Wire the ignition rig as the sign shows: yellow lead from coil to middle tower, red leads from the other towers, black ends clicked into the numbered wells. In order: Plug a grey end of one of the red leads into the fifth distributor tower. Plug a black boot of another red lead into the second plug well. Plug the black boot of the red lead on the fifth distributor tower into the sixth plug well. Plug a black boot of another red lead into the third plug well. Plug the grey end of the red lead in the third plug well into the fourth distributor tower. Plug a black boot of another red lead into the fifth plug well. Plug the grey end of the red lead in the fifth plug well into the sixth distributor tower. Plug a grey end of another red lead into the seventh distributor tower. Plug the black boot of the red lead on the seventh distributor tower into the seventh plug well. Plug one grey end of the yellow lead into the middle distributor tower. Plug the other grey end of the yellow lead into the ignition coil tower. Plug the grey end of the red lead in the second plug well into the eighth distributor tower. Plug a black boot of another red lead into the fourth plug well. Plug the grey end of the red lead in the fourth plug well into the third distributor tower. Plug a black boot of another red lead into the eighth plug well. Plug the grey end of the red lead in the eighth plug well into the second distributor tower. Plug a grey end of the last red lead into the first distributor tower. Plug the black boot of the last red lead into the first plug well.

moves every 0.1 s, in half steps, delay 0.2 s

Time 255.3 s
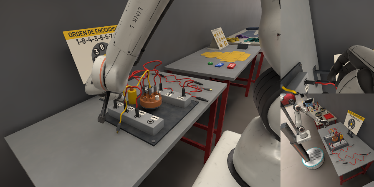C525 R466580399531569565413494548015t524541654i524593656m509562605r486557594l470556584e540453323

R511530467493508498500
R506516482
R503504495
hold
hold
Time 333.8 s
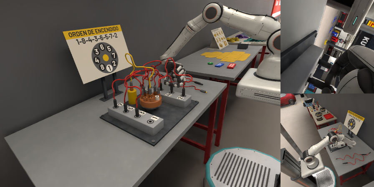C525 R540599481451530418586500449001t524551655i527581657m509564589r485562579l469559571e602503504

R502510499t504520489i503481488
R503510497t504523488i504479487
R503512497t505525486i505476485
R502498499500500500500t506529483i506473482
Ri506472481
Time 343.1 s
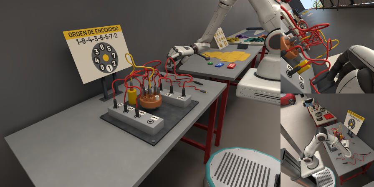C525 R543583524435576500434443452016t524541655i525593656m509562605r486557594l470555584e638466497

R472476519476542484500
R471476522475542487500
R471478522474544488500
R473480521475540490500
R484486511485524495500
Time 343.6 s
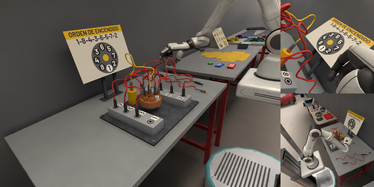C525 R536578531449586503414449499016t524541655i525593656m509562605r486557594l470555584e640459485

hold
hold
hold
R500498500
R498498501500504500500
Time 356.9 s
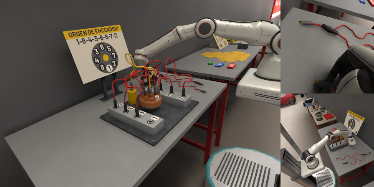C525 R502625553471595513581517556002t524549653i526580655m509563602r486557589l470556580e586520486

R503504500t503520491i504482490r500501496l500501497
R503502500t502516494i502486493m500500495r500501496l500501497
Rt502513495i502489495r500501496l500501497
R504502499t502515494i502488494m500500496r500501496l500501497
Rt502518492i503484492m500500496
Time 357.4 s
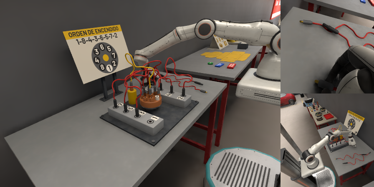C525 R502626553471595514581517556003t524548654i526581655m509564597r486558583l470558575e586521486

Rt503521491i504482490m500500496r499502498l500501498
Rt503524489i504479488m500500496l500501499
R502488499t504528486i505476485m500500496r499502499
R503462497500498500500t505529485i506474484
R502430490502492499500t505525488i504476486m500500497r500502499
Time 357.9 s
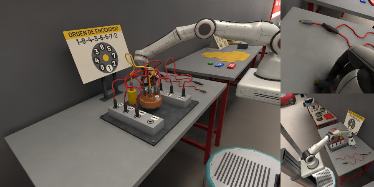C525 R502625553471595513581517556002t523550653i527581655m509564592r486560580l469560572e586520486

R505402478503482495500t504521490i504480489m500500496r500502498l500501499
R507392465508472491500t504520491i504481489m500500498
R508388457509466489500t504523489i504478487
R509392453508464491500t505526487i505476485l501499501
R511392451509460492500t505528485i505474483m500500501r500499500
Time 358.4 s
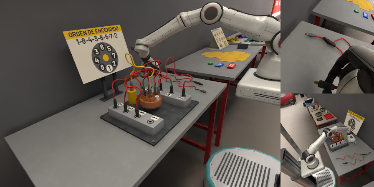C525 R503598544474596512567509574002t523550653i527581656m509565588r486562578l468561571e592497479

R511396451511458491500i504473483
R511396448511458491500
R514398446512458492500
R516398442513454494500
R519402442515454493500
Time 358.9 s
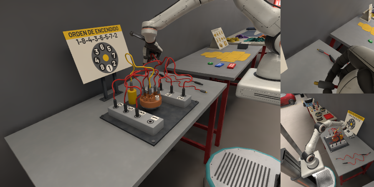C525 R506572531475596512535497594001t522550653i527581656m509565588r486561579l469560572e608472468

R519406439515454493500
R522410436516454494500
R527414433519456494500
R530420427518456493500
R533428425519456492500
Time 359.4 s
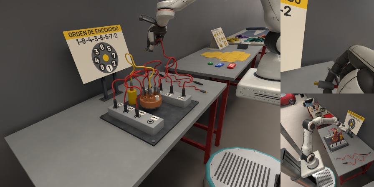C525 R511547514475595517491480597001t522551653i527581656m509565588r486561579l469560572e631456458

R537438423521456490500
R542452420521456490500
R545462417521456490500
R549476416522456489500
R549490416522458486500
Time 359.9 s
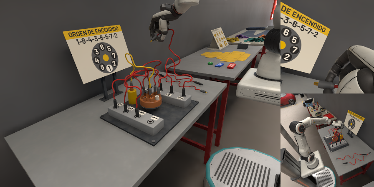C525 R521531492474593527450463578000t522551652i526581657m509565589r486561579l469560572e656449453

R548504417524460485500
R545516420523460483500
R543526421524460482500
R540534424526460481500
R534542426526462481500
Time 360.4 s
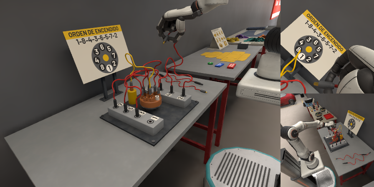C525 R533532470473588540420457542000t522551652i526581657m509565589r486561579l469560572e673449454

R525550428526462481500
R518556432527464479500
R508564435529466478500
R493572440530468477500
R477578446530470477500
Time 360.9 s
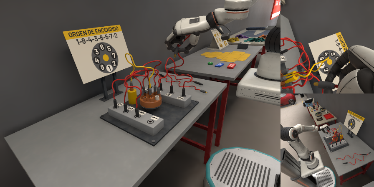C525 R540546450472579555405467499000t522551652i526581657m509565589r486561579l469560572e671449455

R457584450533472477500
R439584460531474478500
R426584472530478482500
R418580484530480485500
R412576496525482489500
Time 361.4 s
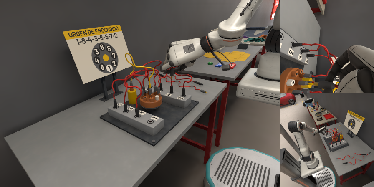C525 R524569438471563573406496467000t522551652i526581657m509565589r486561579l469560572e643453441

R411570510521486490500
R411564529518490493500
R418552546513494497500
R443534559
R465516561
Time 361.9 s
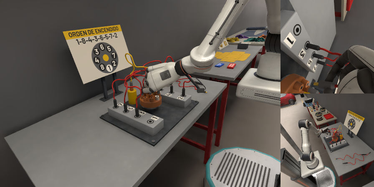C525 R503585443470551581409511459000t522552652i526581657m509565589r486561579l469560572e616467433

R480508551
R489504536498500501500
R496502517t506526488
Rt506522491i504476486m500500499r499501499l500500499
Rt505518493i503480488m500501497r499501497l500501498
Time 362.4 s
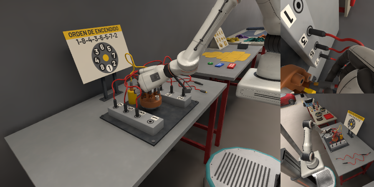C525 R497588454469551580409510459000t522552652i526581657m509565589r486561579l469560572e612469438

R501498502t505514495i503484491
Rt504512496i501486492m500500499r500501499
Rm500499501r500500501l501499501
R501498502
Rm500499502l501499502
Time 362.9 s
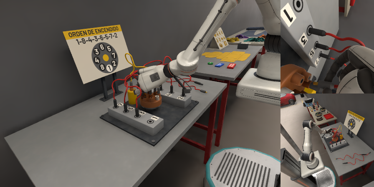C525 R497588454469551580409510459002t523550653i526582657m509565586r486562577l468560570e611469438

R501498502
hold
hold
R504496499490500501500
R507494499482500500500
R506498500479500500500t503515494i503484491m500500501
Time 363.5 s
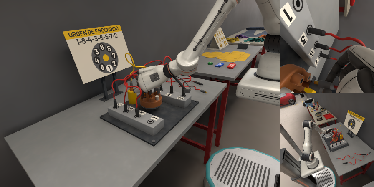C525 R497588454469552580409510459001t523550653i526582657m509564588r486562579l469559572e612469438

R506504500480500501500
R506504500487500500500t503513495i503485492
hold
hold
hold
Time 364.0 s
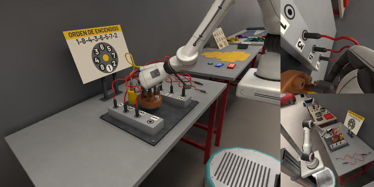C525 R498589453469563571409503458001t523550653i526582657m509564589r486562579l469560572e614467441

R500502503
R500508503
R500510503497500500500
R501508502
R503508500500500500500
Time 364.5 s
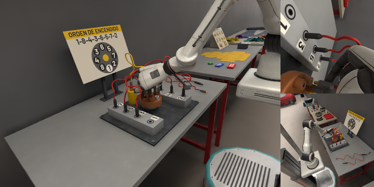C525 R497591453469564571409503458001t523550653i526582657m509564589r486562579l469560572e613467441

R503510500
hold
hold
Rt503515495i503484491
hold
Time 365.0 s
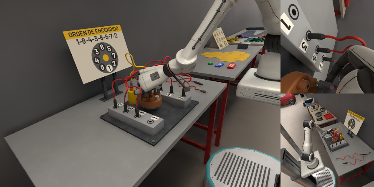C525 R497593453469564571409503458001t523550653i526582657m509564589r486562579l469560572e612468441

hold
R501504502
R501508502
R504512502t504516493i504483490
R504514502t504519492i504480488
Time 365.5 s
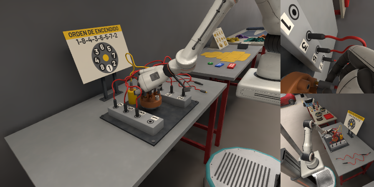C525 R497593453469564571409503458001t522550653i526581657m509564589r486562579l469560572e611469441

R503514503t505522490i505477486
R507516505t505525488i503474483
R508518503t506527486i504472481
R507520505
R508524506
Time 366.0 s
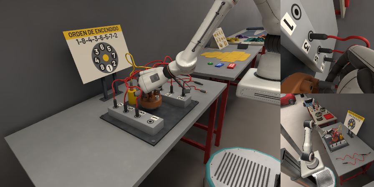C525 R497595453469564570409502458000t521552652i526581656m509564589r486562579l469560572e610470440

R509528508i506472482
R509532508
R509536508
R511536509
R511540509
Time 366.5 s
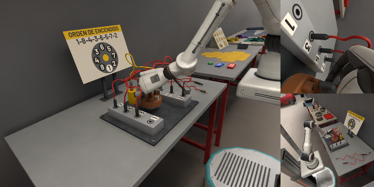C525 R497596453469564570409501458000t520552651i526581656m509564589r486562579l469560572e609470440

R511544509
R498500501500500500500
hold
hold
hold
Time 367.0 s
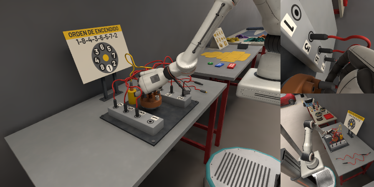C525 R497596453469564570409500459000t520551652i526581656m509564589r486562579l469560572e610470440

R500502503
hold
Rr499500500
R501502502t507521491i505479487m500499503r500499502l501499502
R504500502t505506498i501495495m500498509r500495505l502496504
Rt504492502i499509500m500499510r500497511l501497510
R503500503t504489503i499512500m500499509r500498507l501498507
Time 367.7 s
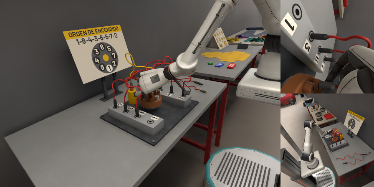C525 R497596453468564570409501458000t521551652i526581656m509562592r486560581l469558574e610470440

Rt503489503i499512501m499500507r500499506l500499506
Rt500494501i499506501m499501512r500500504l501500505
R501500502t500499500i499500500m499502513r500500503l501500506
R502498499i500498500m499503512r500500503l501501506
R503494492m499503509
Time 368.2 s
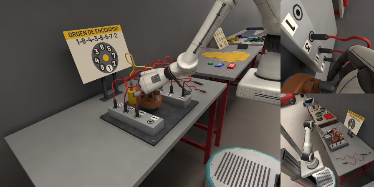C525 R498596453468564570409501458017t525539655i524594657m509560603r486558592l470555585e610470440

R504488486m500503507l501500502
R509482479m500503505
R513478476m500501502l500500498
R512484480m500501496
Rm500499494l500500497
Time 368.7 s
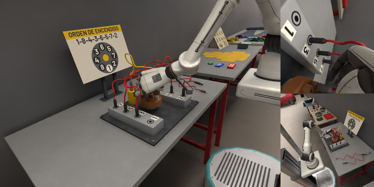C525 R499593449468564570409501458017t525540655i525593657m509563612r486557594l470555588e613468438

Rm500498495
Rm500499498
Rm500499499
Rm500500499
R503498500
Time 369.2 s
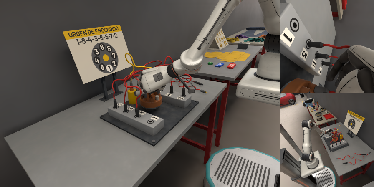C525 R500592447469564570409501458016t525540655i525593657m509562606r486557594l470556585e614467438

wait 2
R518492472
R533482443
R551456433495500504500
R563432444489504509500
R569408476482510513500
R567394508476518518500
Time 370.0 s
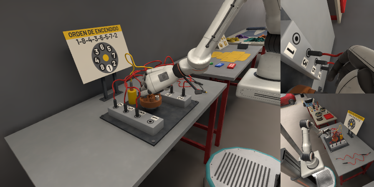C525 R510583434467565568409496459016t525540655i525592657m509562606r486557594l470556585e624461435

R561390535474524522500
R556394547474528522500
R550398562473532523500
R545404574471534525500
R536418585473538523500
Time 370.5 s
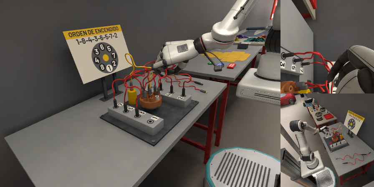C525 R525557440465573558406471480016t525540655i525592657m509562606r486557594l470556585e654450448

R529428596473542523500
R520444604474546522500
R511460609477548520500
R502474614479548518500
R498486615480548517500
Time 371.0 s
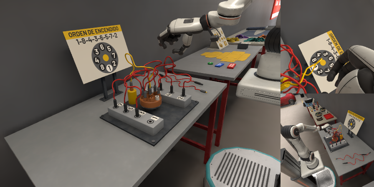C525 R533539464468581550416452524016t525540655i525592657m509562606r486557594l470556585e669449454

R497498616482550516500
R494506616482552516500
R493516611482550516500
R493522611483550517500
R494528610483550517500
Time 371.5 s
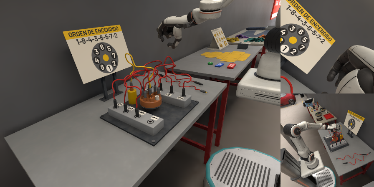C525 R532538495477587544445451567016t525540655i525592657m509562606r486557594l470556585e658449453

R494534613484552519500
R497540610486552517500
R500548608486550517500
R503554608487550519500
R507558607488550520500
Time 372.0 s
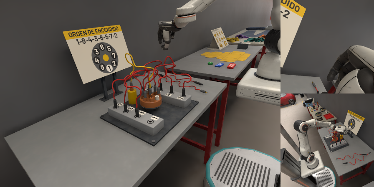C525 R530548524483591538490460591016t525540655i525592657m509562606r486557594l470556585e637454458

R509564603488550520500
R512568600490550519500
R518576601490550519500
R519580597491550521500
R520582594493548519500
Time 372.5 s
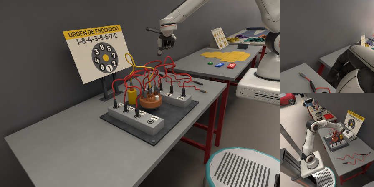C525 R532569554483593533544477587016t525540655i525592657m509562606r486557594l470556585e617466472

R521584590494546518500
R524588587497544518500
R523590583497542518500
R522594578497540515500
R520594570499534514500
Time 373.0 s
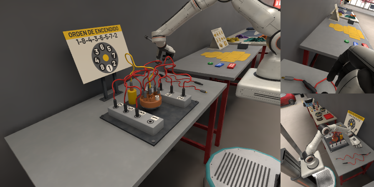C525 R536590577482592535577491563016t525540655i525592657m509562606r486557594l470556585e603486489

R514588554501524510500
R506576537501512507500
R500554521
R498536510
R498516504
